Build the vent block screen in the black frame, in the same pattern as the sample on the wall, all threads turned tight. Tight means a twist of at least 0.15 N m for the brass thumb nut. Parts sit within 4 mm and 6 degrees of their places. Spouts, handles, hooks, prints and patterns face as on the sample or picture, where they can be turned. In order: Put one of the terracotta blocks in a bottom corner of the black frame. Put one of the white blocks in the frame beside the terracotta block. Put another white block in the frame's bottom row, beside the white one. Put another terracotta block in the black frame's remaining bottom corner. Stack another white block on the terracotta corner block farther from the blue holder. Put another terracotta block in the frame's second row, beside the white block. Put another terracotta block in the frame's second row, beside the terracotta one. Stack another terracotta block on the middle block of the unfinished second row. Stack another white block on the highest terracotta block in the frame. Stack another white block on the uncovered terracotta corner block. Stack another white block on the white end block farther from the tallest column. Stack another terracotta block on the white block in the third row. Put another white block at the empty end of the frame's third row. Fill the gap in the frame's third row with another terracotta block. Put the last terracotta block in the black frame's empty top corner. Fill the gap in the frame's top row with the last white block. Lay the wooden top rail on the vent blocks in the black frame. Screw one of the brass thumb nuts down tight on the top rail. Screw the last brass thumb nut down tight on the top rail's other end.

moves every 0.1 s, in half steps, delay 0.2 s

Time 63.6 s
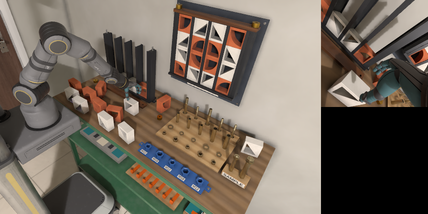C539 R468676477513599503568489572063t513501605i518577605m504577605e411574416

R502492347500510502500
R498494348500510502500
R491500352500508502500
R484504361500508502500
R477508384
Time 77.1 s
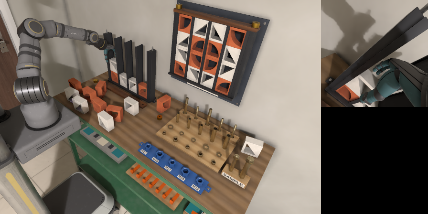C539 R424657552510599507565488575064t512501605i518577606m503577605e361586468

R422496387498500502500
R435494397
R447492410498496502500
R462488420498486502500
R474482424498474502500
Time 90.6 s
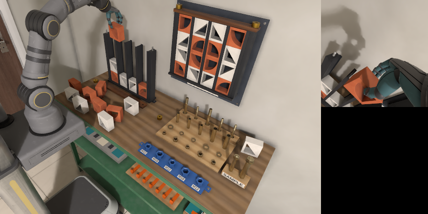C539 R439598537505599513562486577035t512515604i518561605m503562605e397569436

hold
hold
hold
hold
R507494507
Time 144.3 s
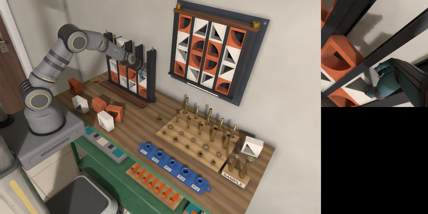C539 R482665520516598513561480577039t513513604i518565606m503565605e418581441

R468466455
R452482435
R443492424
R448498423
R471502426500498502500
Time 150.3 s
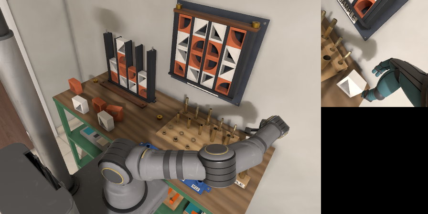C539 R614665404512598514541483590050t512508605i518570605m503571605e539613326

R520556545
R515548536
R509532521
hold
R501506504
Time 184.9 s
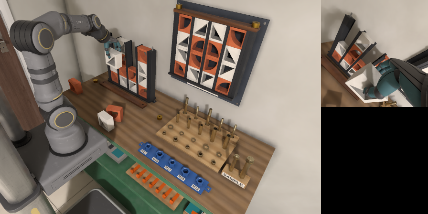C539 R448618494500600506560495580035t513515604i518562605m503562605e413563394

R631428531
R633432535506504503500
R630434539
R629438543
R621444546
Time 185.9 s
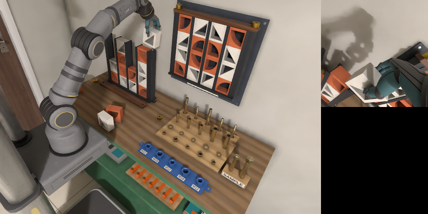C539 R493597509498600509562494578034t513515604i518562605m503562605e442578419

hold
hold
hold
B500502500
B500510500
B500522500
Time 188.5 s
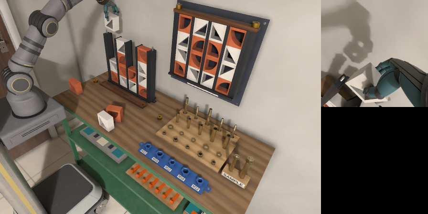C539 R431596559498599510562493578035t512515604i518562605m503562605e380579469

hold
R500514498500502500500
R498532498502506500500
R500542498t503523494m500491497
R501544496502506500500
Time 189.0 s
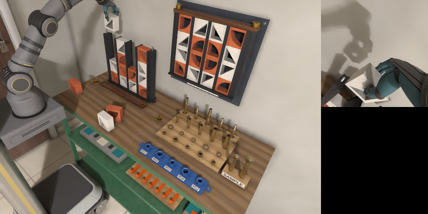C539 R431598559498599510562493578035t512515604i518562605m504563606e379578468

R505536495
R507532493
R507526493498500498500
R505526495
R500528500495500495500
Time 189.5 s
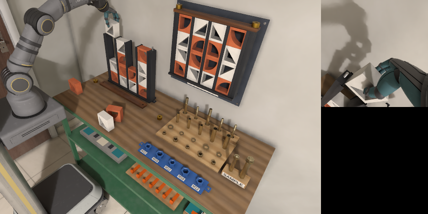C539 R431606559499599511564493576035t513515604i518562605m503562605e378576465

R496534503493500495500
R493546509489500491500
R491562509485500490500
R493588507487500490500
R495610505491500495500
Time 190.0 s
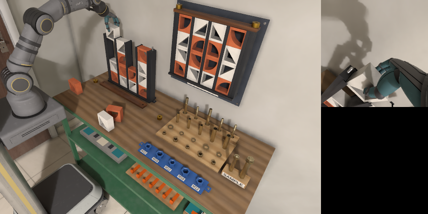C539 R431614560503600505564494577035t513515604i518562605m504562605e377576467

R498624502
R498624498
R498610498
R498590498
R500564498
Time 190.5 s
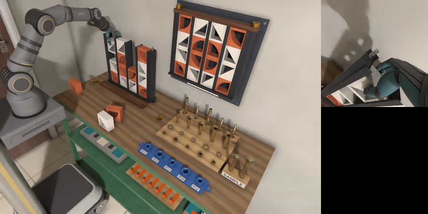C539 R430638560506600501564496577035t512515604i518562605m504562605e377578469

R500544498
R500524498
hold
Rt504523494
hold
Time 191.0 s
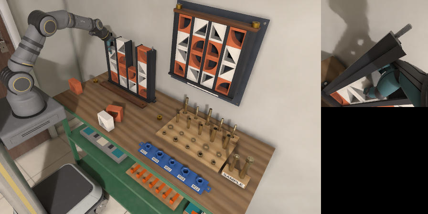C539 R430647560506600501564496577035t512515604i518562605m504563605e378579471

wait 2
Rt502518496i499488497m500493498
R500496498t501506499i500496499m500498499
Rt500499500i500501500m500501500
R500492498t500499500i500501500m500501500
R500472498t500498500i500501500m500501500
R499454496t500498500i500502500m500502500
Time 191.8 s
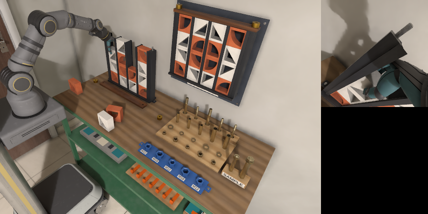C539 R430647560506600501564496577038t512513604i518564606m504564605e378579471

R492444487t500495500i500506500m500506500
R480446471t500491500i500511500m500510500
R462462449t500490500i500511500m500511500
R445478428
R439494425m500503500
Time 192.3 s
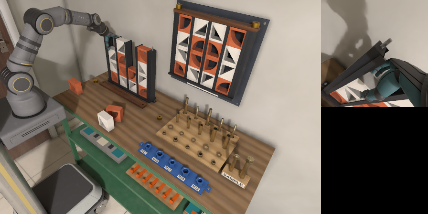C539 R427638557506600501564495577057t512505605i518574606m503574606e375575466

R436508431
R427526442500502500500
R414546448500502498500
R397562452500502498500
R387574453500502498500
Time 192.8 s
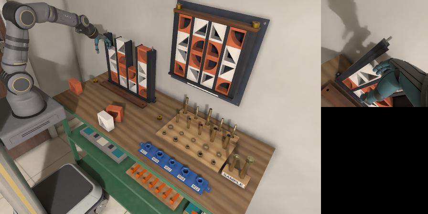C539 R413640544507600502564494576064t512501604i518577606m503577606e364566456

R383580454502504498500
R381584456503504496500
R381586456
R382590458503504496500
R390590461
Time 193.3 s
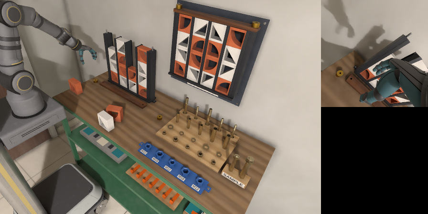C539 R390656535509600502566492575064t512501604i518577606m503577606e355564451

R398590464504504499500
R419580473
R442568480
R467544490502500500500e507512535
hold
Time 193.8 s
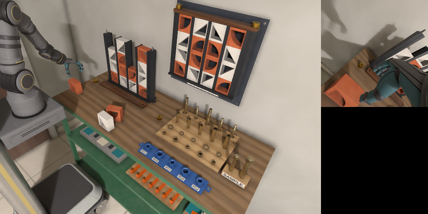C539 R371673529511599504567490574064t512501604i518577606m503577606e353566458

R496508497
hold
hold
hold
R504520501t500505500i500496500m500495500
R506544503
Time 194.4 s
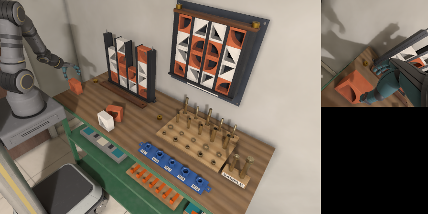C539 R369676528511599504567489574064t512501604i518577606m503577606e354567461

R506568503t500505500m500495500
R504582503t500505500i500496500m500495500
R502576500t500505500i500496500m500495500
R500564498t500504500i500496500m500495500
R500540498t500504500i500496500m500495500
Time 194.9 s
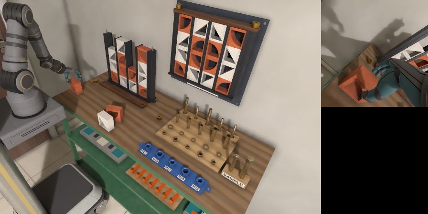C539 R370688528511599504567490574049t512508604i518571606m503569606e357573473

Rt500504500i500496500m500494500
Rt500504500i500495500m500494500
Rt500504500i500495500m500499500
Rt500504500i500495500
Rt500504500i500494500
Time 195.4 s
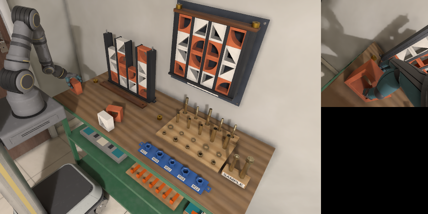C539 R370693528511599504567489574037t513514604i518565606m504563606e359577477

R502500500t500504500i500494500
Rt500504500i500494500
Rt500504500i500494500
Rt500504500i500494500
Rt500501499i500498499m500498499
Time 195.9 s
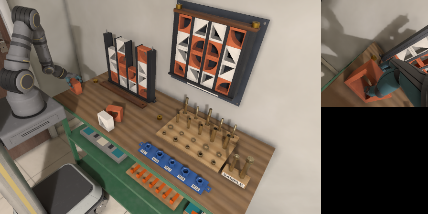C539 R370693528511599504567489574028t513519605i518556606m504564606e359577477

Rt500505499i500495498m500497499
Rt501510498i499493498m500496499
Rt501510498
R502486498t501510498m500497500
R502462498i500494498m500497499
R502442502i500493498
R501432506
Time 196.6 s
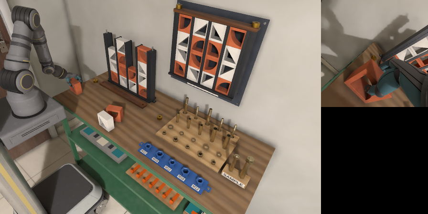C539 R370692528511599504567489574023t513522604i517554605m504561605e358576476

R506428517
R512426532
R523416541
R537406541
R552394533
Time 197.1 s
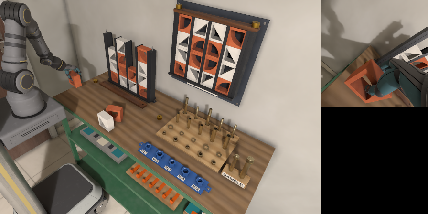C539 R371678532511599504567489574023t513522604i518553605m504561605e356569465

R566386519
R580382506
R587384495
R594386488
R597390480
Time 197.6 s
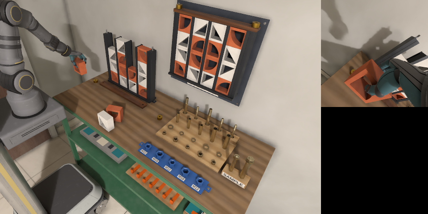C539 R384656536511599504567490573023t513522604i518553605m504561605e354564452

R600394475500498498500
R602396473
R607398472
R609402472500498500500
R611406472
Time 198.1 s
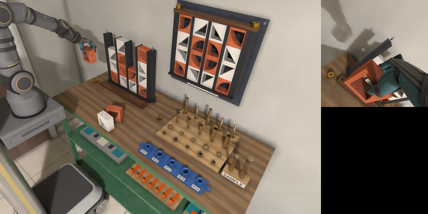C539 R404636531511599505567489574023t513522604i518553605m504561605e352563442

R613408472
R617412473
R620416475500498498500
R624422480t500509498i500495499m500497499
R627426486500498498500
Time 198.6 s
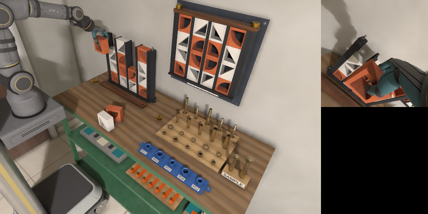C539 R426618526511599505566489574023t513522604i518553605m504561605e355563443

R628436495
R626446506
R618462520
R608476534
R591492542
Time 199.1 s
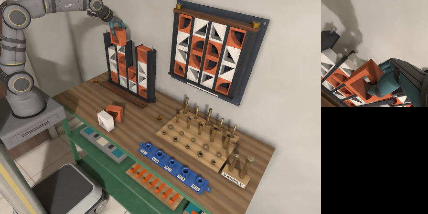C539 R451606525511599505566489575023t512522604i518554605m504561605e369567454

R573502546
R550506537
R527502524
hold
R504498503
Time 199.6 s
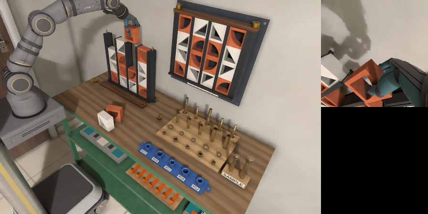C539 R465606533511599505566489575023t512522604i518554605m504561605e382577464

hold
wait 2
R500496500
R500502500500498500500
R498514500500496500500
R496526499500494498500
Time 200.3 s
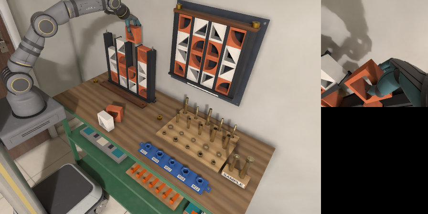C539 R465606534512599505566489575023t512522604i518554605m504561605e383578465

R496532499
R498528498502498500500
R500518498
R500508498
R500500500500500500500
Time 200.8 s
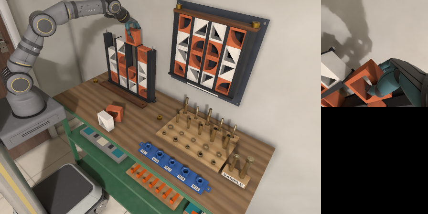C539 R465611534512599506564488576023t512522604i518554605m504561605e382577463

hold
hold
hold
R500498498
R500510498
R501532496502500502500
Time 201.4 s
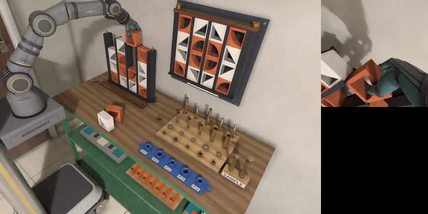C539 R465612534512599506564488576023t512522604i518554605m504561605e382577464

R501562496
R503588496
R500606498
R500614500
R500614498
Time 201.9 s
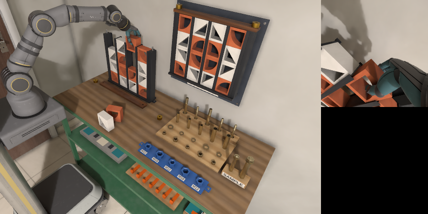C539 R465624533511599506564488576023t512522604i518554605m504561605e382577463

R500608498
R500594498
R498572500
R498554498
R500536498
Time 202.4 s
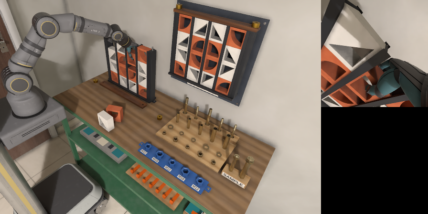C539 R465645533511599506564488576023t512522604i518554605m504561605e385579464

R500524498
Rt501507499m500496499
hold
hold
Rt501506499i500495499m500497499
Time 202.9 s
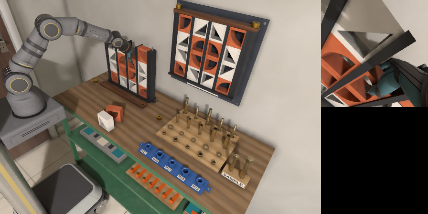C539 R465650533511599506564488576023t513522604i518554605m504561605e386580464

R500498500t500502500i500498500m500499500
Rt500499500i500501500m500501500
Rt500499500i500501500m500501500
R500498500t500499500i500502500m500502500
R500494500t500498500i500502500m500503500
R500476500t500494500i500507500m500506500
R500454498t500487500i500515500m500511500
R497438494t500483500i500518500m500514500
R490432487t500484500m500510500
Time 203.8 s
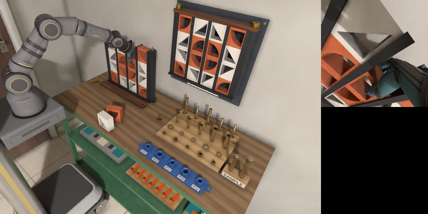C539 R465649533511599506564488576035t512516604i518561606m504567605e386580464

R476444471t500492500m500504500
R462462451t500498500m500499500
R449482431m500499500
R438492417
R440504405500496502500
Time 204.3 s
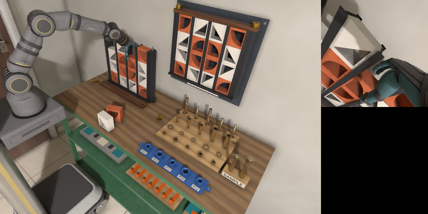C539 R461638528511599507564488576064t512501604i518576605m503578605e379573458

R447514398500490502500
R456530387500484502500
R465542378498478502500
R472552371498474502500
R477558370498472500500
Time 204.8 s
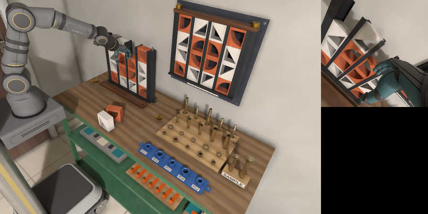C539 R450640509510599507560488579063t512501604i518577605m503577605e369566445

R480566372498470500500
R484572377498470500500
R487582381498470500500
R490588390498472500500
R493598402498474500500
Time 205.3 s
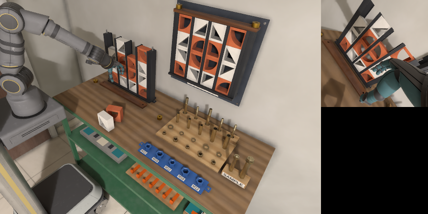C539 R445653483509599508544489589063t512501604i518577605m503577605e370566439

R495600419498478500500e571532483
R497592443498484500500
R498576467500488500500
R500548486
R499526494
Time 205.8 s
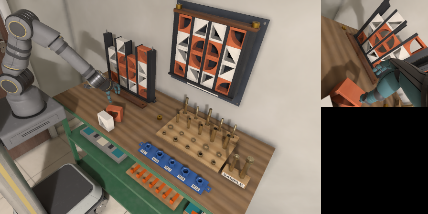C539 R444671466508599509529490595063t512501604i518577605m503577605e383571436

hold
hold
hold
hold
hold
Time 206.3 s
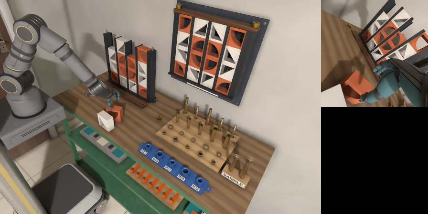C539 R444676465508599509527489596063t512501604i518577605m503577605e385573435

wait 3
R501528504t501506500i500496500m500495500
R503556504500502500500
R503576504i500496500m500495500
R504574503t500505500i500496500m500495500
R502552500t500505500i500495500m500495500
R500528500t500505500i500495500m500495500
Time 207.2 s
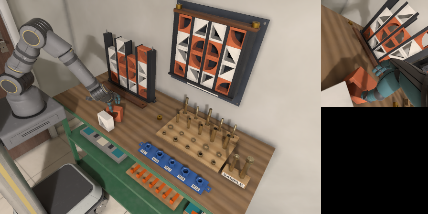C539 R444686466507599509528489596052t513507604i518572605m504571605e392577434

Rt500505500i500495500m500495500
Rt500504500i500495500m500495500
Rt500504500i500495500m500495500
Rt500504500i500495500m500495500
Rt500504500i500494500m500495500
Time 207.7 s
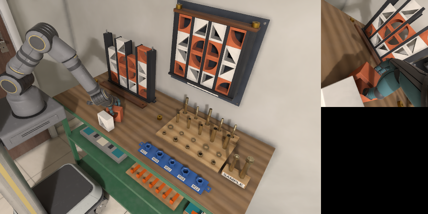C539 R444689466508599509528489595037t513514604i518564606m504563605e394579434

Rt500504500i500494500m500495500
Rt500504500i500499500m500495500
Rt500499500m500495500
Rt500503499i500496499m500500499
Rt500507499i499492499m500499499
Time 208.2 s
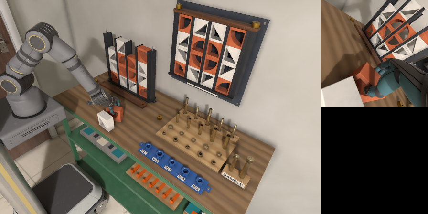C539 R444689466508599509528489595029t513517605i518560606m504557606e394579434

Rt501512498i499492498m500499499
Rm500498499
Rt501511498i500492498m500496499
hold
hold
hold
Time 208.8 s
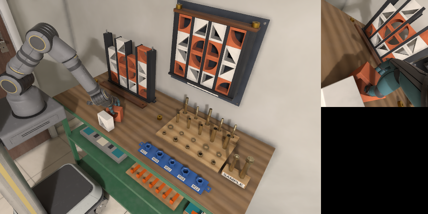C539 R444689466508599509528489595025t513520604i518557605m504556605e394580434

R500496500
hold
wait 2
R500474502
R502450502
R506434501
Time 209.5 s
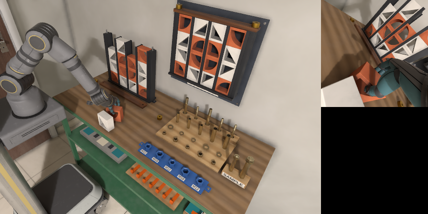C539 R444689465508599509528489595025t513520604i518557605m504556605e394579434

R512430502
R526426505500502500500
R537422513
R537412527498504500500
R529402540500506500500
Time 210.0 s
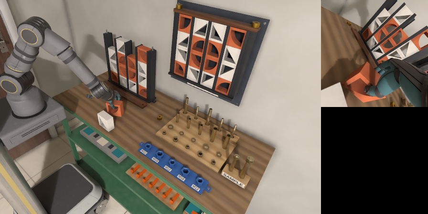C539 R446677466508599509528489595025t513520604i518557605m504556605e386573436

R513390556500510500500
R499382568500514500500
R484380579500516500500
R475382585500516498500
R464388590500516500500
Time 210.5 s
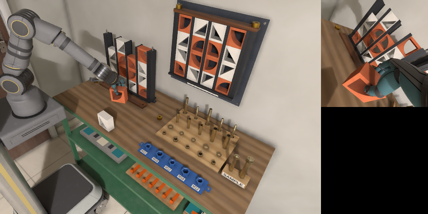C539 R450657475508599508534490594024t513520604i518557605m504556605e375567440

R460392592500518500500
R455396595500518500500
R453398599502518500500
R453400601502518500500
R452404605502520500500
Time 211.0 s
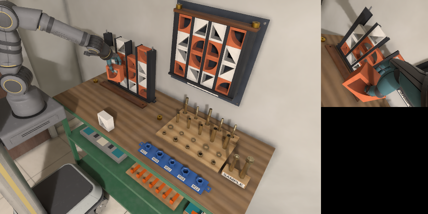C539 R443635493509599506544490589024t513520604i518557605m504556605e360563441

R452408607500520500500
R451412611500520500500
R453414613502518500500
R456420617502518500500
R462426622502516500500
